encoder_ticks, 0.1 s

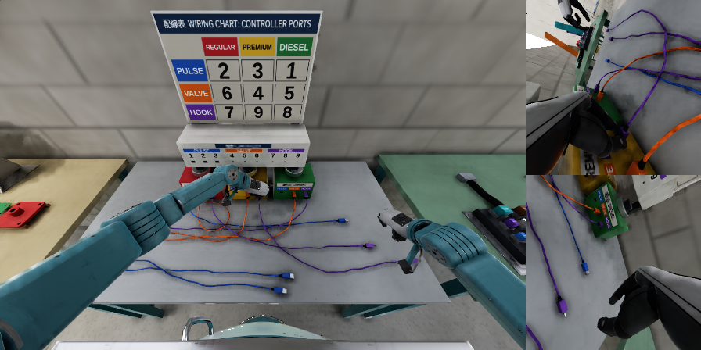R joints -17 47 4 126 18 -62 2, 379 -405 138, 13 -41 -90, 95 30 0, 15, tips 15 25 124, 15 68 125, 7 43 74. L joints 56 7 -65 46 81 -42 -82, 579 13 64, 40 -2 -92, 4 100 0, 2, tips 16 -34 125, 16 -57 127, 7 -45 62. Torso joints 406. Base. Head 0 46. Camera 117 0 664, 70 0 -72, 0 -100 0
1851,2579,2095,3484,2257,1339,2074,15,15,25,124,15,68,125,7,43,74,2683,2133,1308,2570,2971,1574,1111,2,16,-34,125,16,-57,127,7,-45,62,406,0,0,2048,2048,2571

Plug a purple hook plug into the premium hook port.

1855,2579,2092,3482,2258,1338,2074,15,15,26,125,15,69,126,7,43,74,2697,2099,1338,2483,3023,1548,991,0,18,-67,110,23,-23,109,7,-45,62,406,0,0,2048,2048,2571
